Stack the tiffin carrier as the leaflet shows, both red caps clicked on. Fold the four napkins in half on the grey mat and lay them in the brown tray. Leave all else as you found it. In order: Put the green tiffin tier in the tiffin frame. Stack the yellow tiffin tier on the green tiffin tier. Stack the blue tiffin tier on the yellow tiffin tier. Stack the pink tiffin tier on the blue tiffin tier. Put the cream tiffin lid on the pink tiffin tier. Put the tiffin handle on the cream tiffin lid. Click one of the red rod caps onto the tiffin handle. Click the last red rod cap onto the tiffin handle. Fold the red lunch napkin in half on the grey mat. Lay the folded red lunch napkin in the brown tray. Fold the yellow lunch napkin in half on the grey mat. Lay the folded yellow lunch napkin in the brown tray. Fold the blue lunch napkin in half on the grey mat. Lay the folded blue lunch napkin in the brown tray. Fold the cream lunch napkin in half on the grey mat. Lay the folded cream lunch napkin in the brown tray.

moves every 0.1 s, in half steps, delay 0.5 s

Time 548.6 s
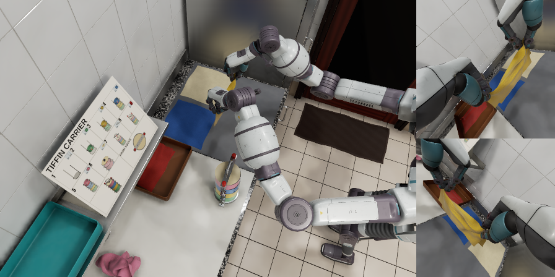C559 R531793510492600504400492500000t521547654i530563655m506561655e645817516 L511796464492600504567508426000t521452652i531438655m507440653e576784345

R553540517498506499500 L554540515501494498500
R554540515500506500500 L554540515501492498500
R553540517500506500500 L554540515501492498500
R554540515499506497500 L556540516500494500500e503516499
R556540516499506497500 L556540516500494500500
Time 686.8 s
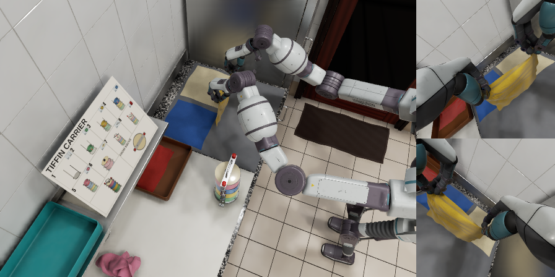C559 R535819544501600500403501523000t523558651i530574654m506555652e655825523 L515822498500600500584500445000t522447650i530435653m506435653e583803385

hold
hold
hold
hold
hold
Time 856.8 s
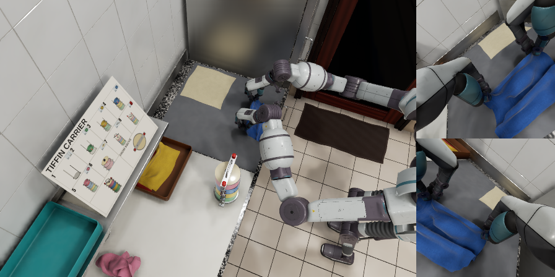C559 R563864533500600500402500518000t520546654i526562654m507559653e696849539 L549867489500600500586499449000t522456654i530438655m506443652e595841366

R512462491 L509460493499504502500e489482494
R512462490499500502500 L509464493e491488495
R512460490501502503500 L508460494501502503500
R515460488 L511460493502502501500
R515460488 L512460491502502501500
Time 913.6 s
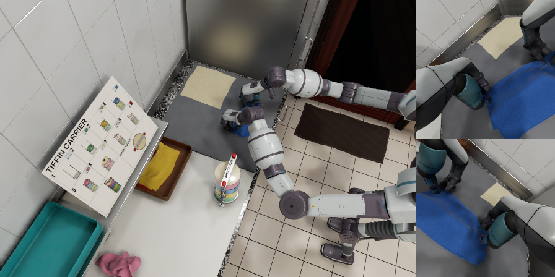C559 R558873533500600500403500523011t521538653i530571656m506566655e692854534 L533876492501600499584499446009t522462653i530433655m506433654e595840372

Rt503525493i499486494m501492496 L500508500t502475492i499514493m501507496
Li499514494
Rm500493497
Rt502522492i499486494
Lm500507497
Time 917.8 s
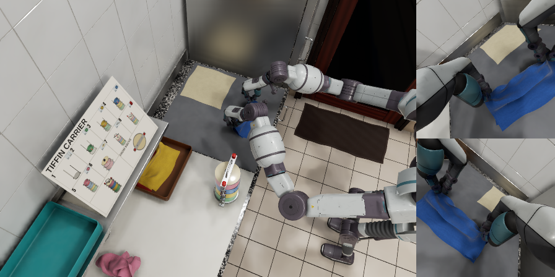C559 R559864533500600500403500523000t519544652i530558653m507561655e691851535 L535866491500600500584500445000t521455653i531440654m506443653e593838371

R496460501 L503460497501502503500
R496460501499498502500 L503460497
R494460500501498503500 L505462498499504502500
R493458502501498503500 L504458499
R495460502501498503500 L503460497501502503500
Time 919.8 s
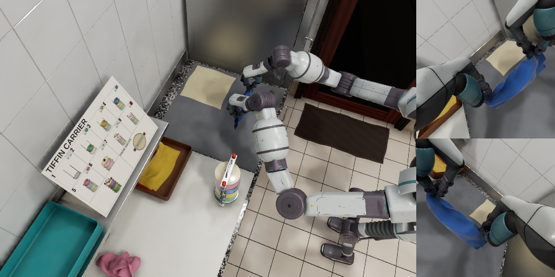C559 R555838533495600502402495518000t519544652i530558653m507561655e682841538 L537841490495600502580505441000t521455653i531440654m506443653e588829370

hold
R495492496 L496494494
R491484490500498500500 L491484490500502500500
R483472481500496500500 L483472481499504502500
R479464476500494500500 L479464476499504502500e485474482
R475452470502494501500 L475454470500506500500
R472448466502494501500 L472448466500506500500
R470444466501494503500 L472446466500506500500
R470446466501492503500 L472446466499506502500
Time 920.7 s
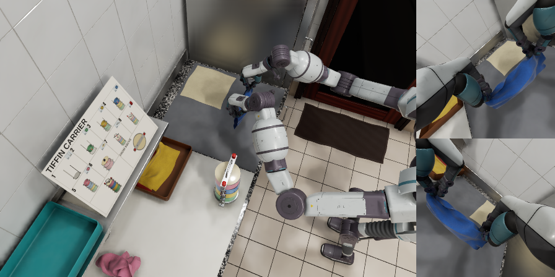C559 R554836532495600502402495517000t519544652i530558653m507561655e681840538 L536839489495600502580505440000t521455653i531440654m506443653e588828369

R471446468 L470444466501506503500
R470444466500494500500 L472446466500506500500
R470444466500492500500 L470446466500506500500
R470446466501492503500 L470446466499506502500
R470446466501494503500 L470448466499506502500
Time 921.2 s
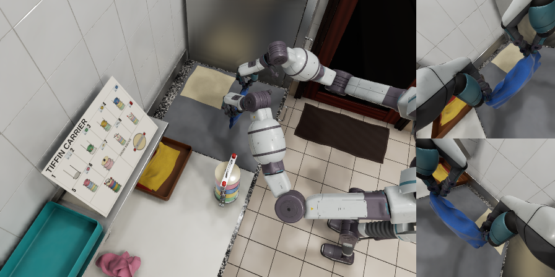C559 R547824524494600502401494512000t519544652i530558653m507561655e672834535 L529827481495600502577506436000t521455653i531440654m506443653e585822364

R470446466501494503500e460456486 L470444466501506503500
R470444466501492503500 L470446464501508503500
R472448466502494501500 L472446465499506502500
R474450467500494500500 L475450470500506500500e490464486
R476456472499494502500 L477458475500504500500
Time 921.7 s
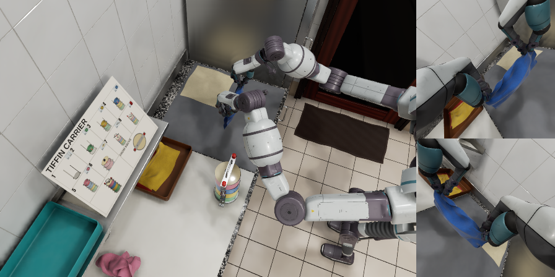C559 R540810516493600503400493506000t519544652i530558653m507561655e661825531 L521813473493600502573507432000t521455653i531440654m506443653e582814360

R481468481 L481468481499504502500
R488478487501498503500 L488478487
R494488494 L494488494500502500500
hold
R500500500
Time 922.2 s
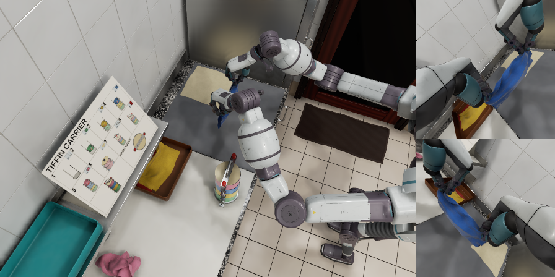C559 R533797507493600503400493500000t519544652i530558653m507561655e651815526 L514800464492600503569508428000t521455652i531441654m506442653e579806356

hold
hold
hold
B500501500
B501504500
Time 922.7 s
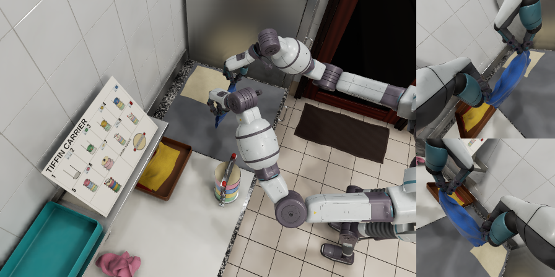C559 R530793505491600503400491498000t518544652i530558653m507561655e647811524 L512796462492600503568508427000t521455652i531441654m506442653e579803355

B502508500
R499500497501500498500 B503512500
B503516500
R497500497 B504521499
L499500497 B505525499
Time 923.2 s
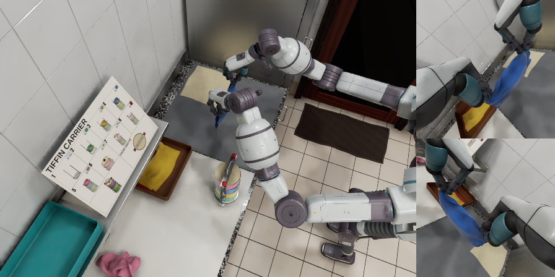C559 R530793505491600503400491498000t518544652i530558653m507561655e648811524 L512796462492600503568508427000t521455652i531441654m506442653e578803355

B506528499
B507531500
B507534500
B508536499
B508538499
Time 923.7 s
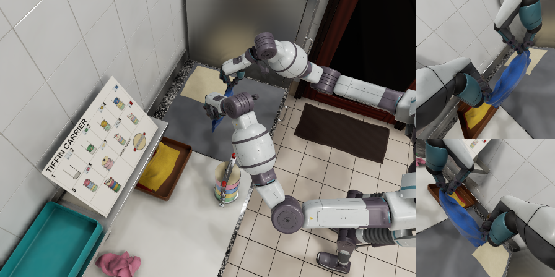C559 R526793499492600503400492498000t518544652i530558653m507561655e644811519 L508796456492600503568508427000t521455652i531441654m506442653e575803350

B509539499
B509540499
B509541499
B508541499
B508541499
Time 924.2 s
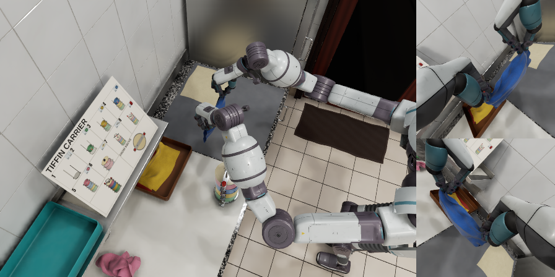C559 R516793485492600503400492499000t518544652i530558653m507561655e634811505 L498796442492600503568508427000t521455652i531441654m506442653e565803337

B508540499
B509539500
B508537500
B508534499
B507532499
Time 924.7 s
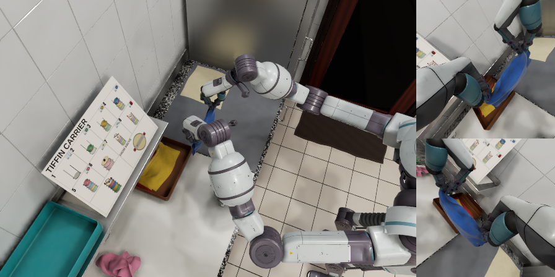C559 R504793468492600504400492499000t518544652i530558653m507561655e623811489 L486796426492600503567508427000t521455652i531441654m506442653e553803320

B506529499
B505526500
B504522500
B504518500
B503514499
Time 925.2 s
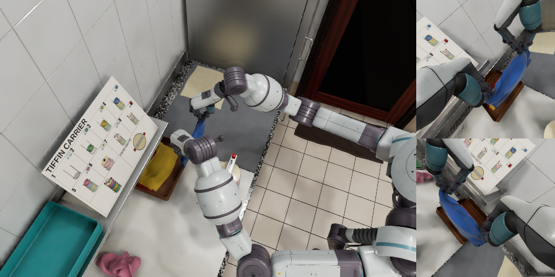C559 R493793453492600504400492499000t519544652i530558653m507561655e612811473 L475796410492600503567508426000t521455652i531441654m506442653e542803305

B502509499
B501505500
hold
hold
hold
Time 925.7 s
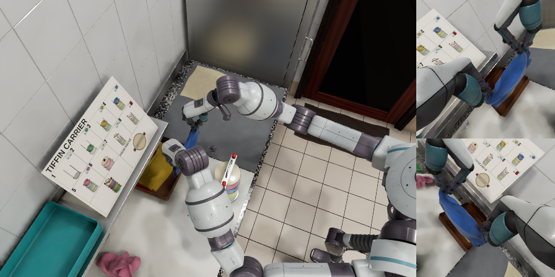C559 R487793443492600504400492499000t519544652i530558653m507561655e605811462 L468796401492600504567508426000t521455652i531441654m506442653e534803294

hold
hold
R500508500 L500508500
R500518500 L501518498
R502532501 L501532498
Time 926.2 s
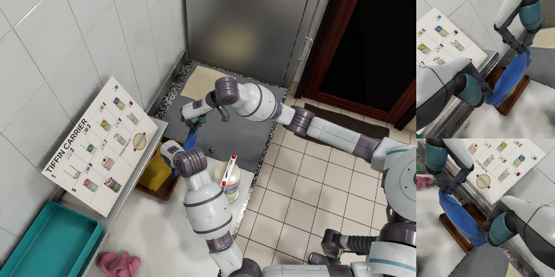C559 R486793442492600504400492499000t519544652i530558653m507561655e603811460 L467796400492600503567508426000t521455652i531441654m506442653e533803292

R502540501499500497500 L499540497499500497500
R503550499 L499550497
R501556498 L499556497
R501558498499500497500 L501558496
R502558501 L501558496499500497500
R502558501 L501558496
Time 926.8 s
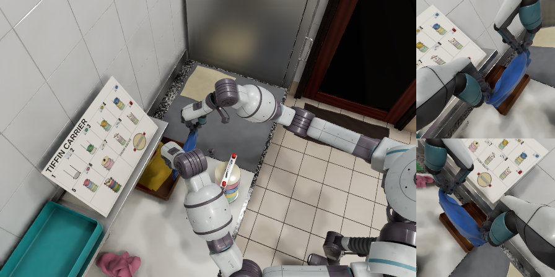C559 R486796442492600504400492499000t519544652i530558653m507561655e604813460 L467799399492600503567508426000t521455652i531441654m506442653e533805291

R504562499499500497500 L499560497
R503560499 L499560497501500498500
R502560501 L499560497
R500558500 L501558498e508524488
R500558500 L500558500498500499500e508522488
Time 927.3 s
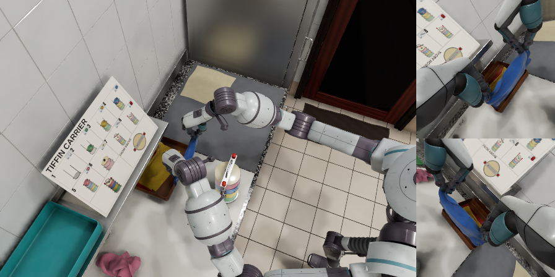C559 R486810442494600503400494499000t519544652i530558653m507561655e607821460 L467813398494600503567506426000t521455652i531441654m506442653e535813289

R500558500499498497500 L500558500
R500562500 L500560500
R497558501 L497560501501500498500
R493558502 L490556505
R482550508502502507500 L480550510502500505500
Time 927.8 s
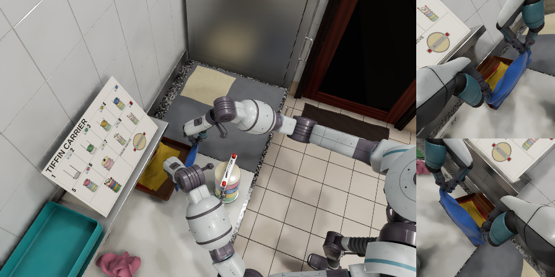C559 R487825442495600502400495499000t519544652i530558653m507561655e612829460 L468828398495600502567505426000t521455652i531441654m506442653e538820286

R470542513506500513500 L469540515506500513500
R462534518508500518500 L460530517508500518500
R455522520508500518500 L455524520508500520500
R452520521508500520500 L452520521508500520500
R452518521508500520500e500506494 L452518521510500520500
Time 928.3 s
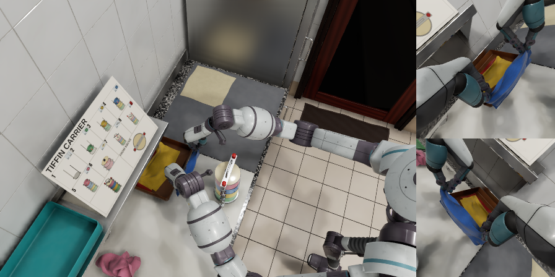C559 R486840442497600502400497499000t518545652i530558653m507561655e615836458 L467843398497600502567504426000t521455652i531441654m506442653e540827285

R454524522510500520500e500508494 L452520521510500520500
R454522522508500520500 L452522521508500518500
R453526519507500517500 L454526522507500515500
R452528521505500515500 L452526521508498513500e503504522
R453528519506500513500 L454528522506498513500
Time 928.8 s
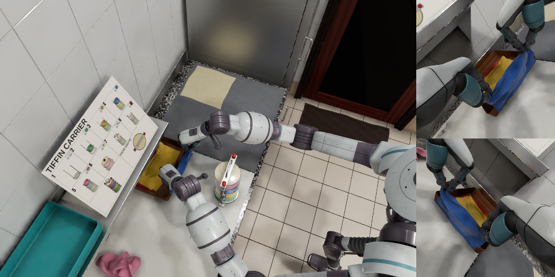C559 R476847446484598507401484498000t518544652i530558653m507561655e615840456 L456850403483598507566516427000t521455652i531441654m506443653e542831287

R454530522506502513500 L453528519505500515500
R455530520506500513500 L455530520504500512500
R457532521505500510500 L455530520505500510500
R457530521504500508500 L454530522
R455530518 L456532522502500505500
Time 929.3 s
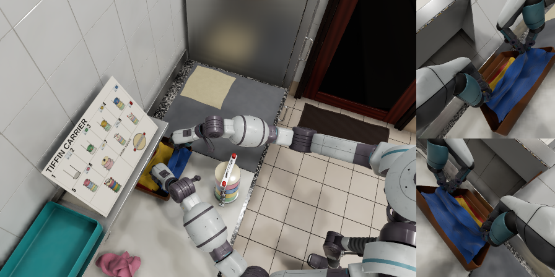C559 R463854452470595513405470497000t518544652i530558653m507561655e614841453 L444856408470594513563530428000t521455653i531441654m506443653e543833292

R457528519502500505500 L459526519
R465524515 L465524515502500505500
R474518512 L473518511
R482510508 L480512508
R490506505 L490504505
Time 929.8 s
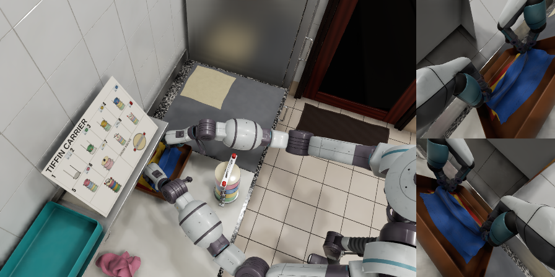C559 R452861457462591516407462496000t518544652i530558653m507561655e608839448 L432864413462591516560537429000t521455653i531441654m506443653e544833301

hold
hold
hold
hold
Rt505520494i498491496m500494496 Lt503481493i498511495m500502498
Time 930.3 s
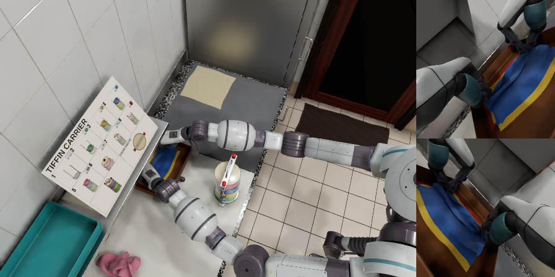C559 R443867461461590517408461495000t518544652i530558653m507561655e602834443 L424869417460590518559540430000t521455653i531441654m506443653e543829311

Rt504508497i499507501m499505498 Lt502493497i498498499m500491500
Rt503494500i500518502m499512498 Lt501506500i500483502m500478502
Rt504489501i501519501m500519500 Lt501512501i499482501m500482502
Rt503487502i501523499m500517501 Lt502515502i499478501m500483501
Rt501492501i500513499m500511501 Lt500509501i499488499m500492500
Rt500498500i500506500 Lt500503500i500495499
hold
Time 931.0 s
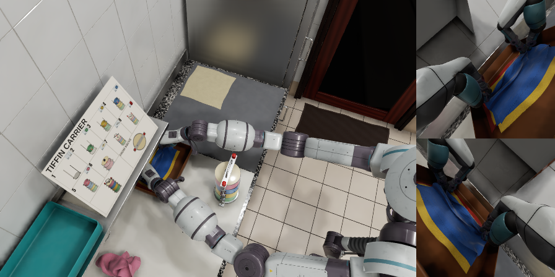C559 R443867461460590517408461495000t518544652i529558653m506562654e601833442 L423870417460590517559540430000t520455652i531440654m506441653e543829312

Lt500499500
hold
hold
hold
hold
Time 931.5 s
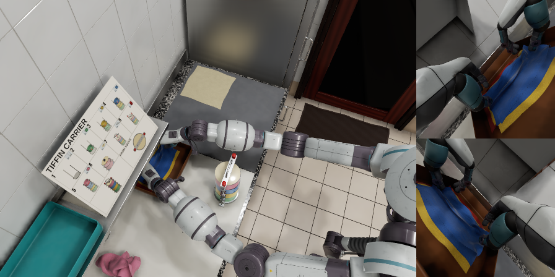C559 R443867461460590517408461495028t521534653i530583654m506582654e601833442 L423870417460590518559540430029t521467653i530417654m506418654e543829312

hold
L499500502
R500498500499502502500 L497498503
R499494502 L494496504
R499490502 L492492504
R497484501 L492488504
R498484499 L495484502500498500500
R498482499 L497482501
R499482502 L499480502
R499482502 L499480502
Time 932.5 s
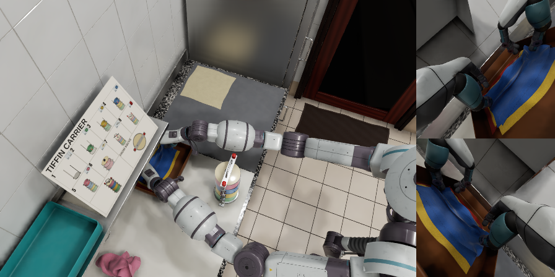C559 R443866461460590517409460496028t521534653i530582654m506582654e601834442 L423869417460590518559540430028t521466653i530418654m506418654e543828313

R500486500 L499484502
R498488499 L498488499
R498492499 L498490499
R500494500
R500498500 L500498500
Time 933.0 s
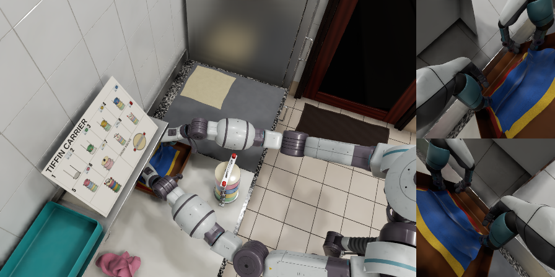C559 R442862461460590517409460496028t521534653i530582654m506582654e601832443 L422865418460590517560540430028t521466653i530418654m506418654e542826314

hold
hold
hold
R512494496t500498500i500502500m500502500 L513494494t500503500i500498500m500498500
R525488490501500498500t500495500i500505500m500505500 L526488488499500497500t500506500i500494500m500494500
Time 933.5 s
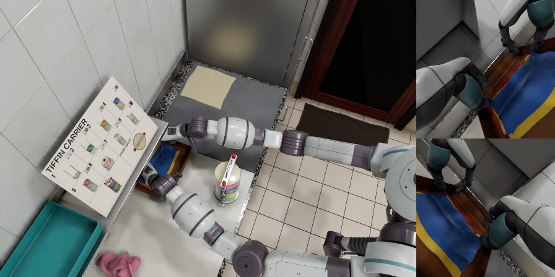C559 R442860461460590517409460496028t521534653i530582654m506582654e600831443 L421862418460590517560540430028t521466653i530418654m506418654e542825314

R543480481499500496500t500494500i500506500m500506500 L543482479498500495500t500509500i500491500m500491500
R554472473498500495500i500504500m500504500 L557474476498502495500t500509500i500491500m500491500e498520435
R568468469496500492500e546530538 L571468468496502492500
R575464463495498490500 L580464465497502490500
R579460462496498488500 L583460464497500490500
R579456464494500487500 L583460464496500488500
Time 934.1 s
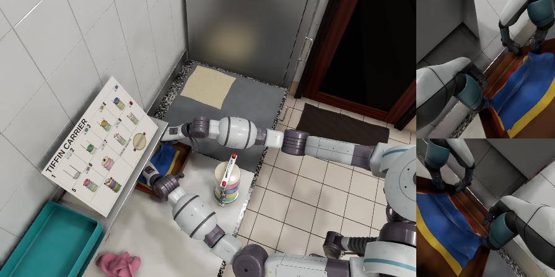C559 R445858460460590518408461496034t521531653i530585654m506585654e603833445 L424861416461590517560539430035t521470653i530414654m506414654e542827310

R573450467492500482500 L578452466492500482500
R568442469489500477500 L571444468489502477500
R563432472488500474500 L566434470488502474500
R560430475489500473500 L563432472489500473500e479454486
R550422478490498475500 L554422475488500474500
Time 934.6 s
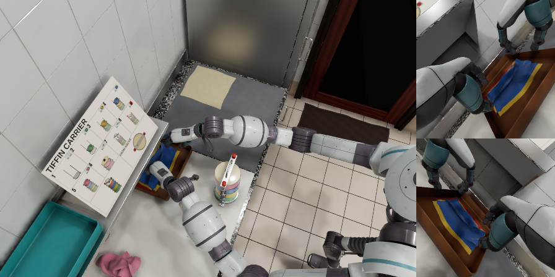C559 R463849452467593515406467497040t521528653i530588654m506588654e614841453 L443852409466593515562534429050t521477653i530407654m506407654e543833293

R538412482490498480500 L541414481491500478500
R524406487494500487500 L527404489495502485500
R511402493 L514400497
R503400497e470438506 L505398498
R501400498e473436505 L503400499
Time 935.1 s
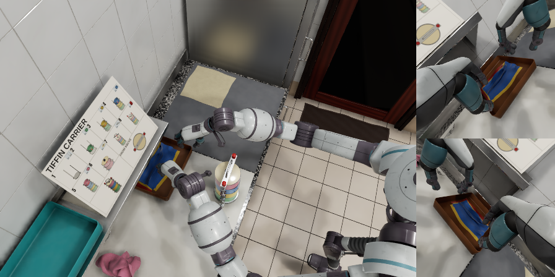C559 R481835444484598507401484499040t521528653i530588654m506588654e616837458 L462838401484598507566516427050t521477653i530407654m506407654e540828285

R500410500 L503410499
R501422498 L502422501
R500444500 L500442500
R500458500 L500458500
R500478500 L499478502
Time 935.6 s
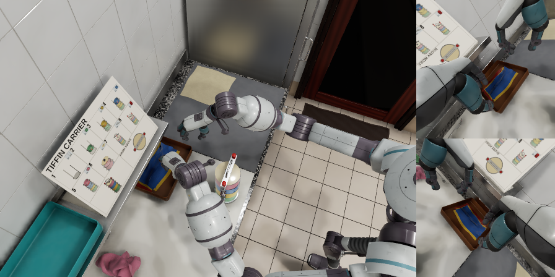C559 R486811442491600504400491499040t521528653i530588654m506588654e609824460 L467813398492600504567508426050t521477653i530407654m506407654e536815287

hold
hold
hold
hold
B500499500
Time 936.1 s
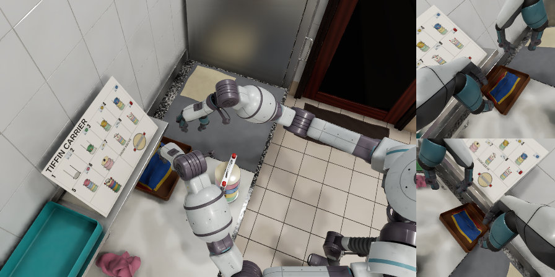C559 R486795442492600504400492499040t521528653i530588654m506588654e604813460 L467797398492600504567508426050t521477653i530407654m506407654e533805291

B499496500
L500500500 B498492500
B497488500
B497483500
B496479500
B495476500
B494473499
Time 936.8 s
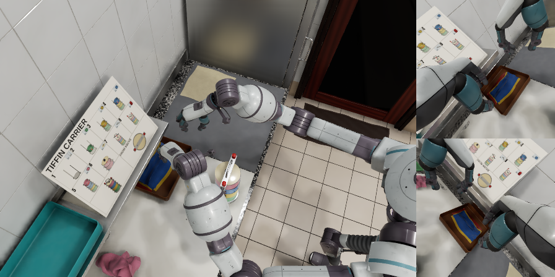C559 R486794442492600504400492499040t521528653i530588654m506588654e604812461 L467797399492600504567508426050t521477653i530407654m506407654e533804292

B494469499
B493466499
B492464500
B492462500
R500500500 B492461500
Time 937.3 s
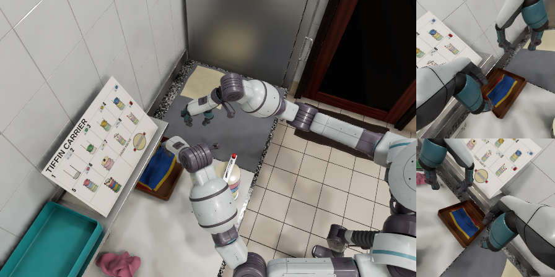C559 R492795449492600504400492499040t521528653i530588654m506588654e609812468 L472797406492600504567508426050t521477653i530407654m506407654e538804299

B492460499
L500500500 B491459499
B491458500
B492459500
B492460500
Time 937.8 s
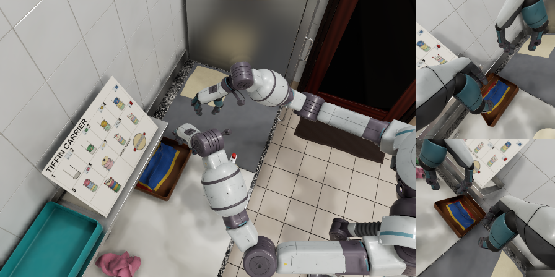C559 R502795464492600504400492499040t521528653i530588654m506588654e620812482 L483797421492600504567508426050t521477653i530407654m506407654e548804313

B492461499
B492463499
B493465499
B493468500
B494471500
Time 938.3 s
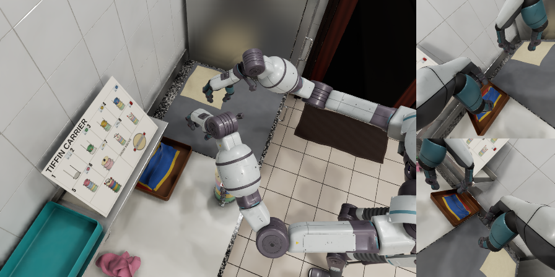C559 R515794482491600504400492499040t521528653i530588654m506588654e632812500 L495797439492600504567508426050t521477653i530407654m506407654e561804331

B495474500
B496477500
B496481500
B497485500
B498490499
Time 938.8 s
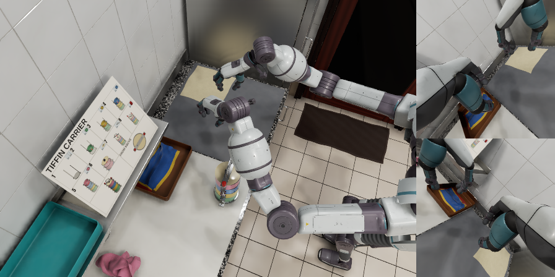C559 R526794498491600504400491500040t521528653i530588654m506588654e643812515 L506797455492600504566508426050t521477653i530407654m506407654e571804347

B499494500
hold
hold
hold
hold
